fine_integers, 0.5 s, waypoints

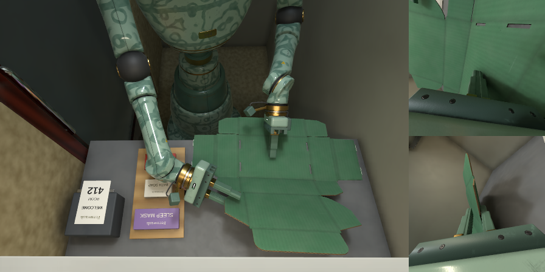R 650 -82 945, 66 75 -5, 50 -50 -71, 19. L 537 90 865, 74 -26 -62, -59 20 -78, 0. Base. Camera 761 -179 1597, -42 10 -90, 28 96 -2
64990,-8226,94453,-17547,-501,-11378,1912,53721,8993,86542,-14238,19906,-9660,0,0,0,0

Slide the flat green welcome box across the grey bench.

61025,-6717,97520,-17524,-6200,-12266,1598,53666,8983,85503,-14355,20069,-9497,5,6,0,0
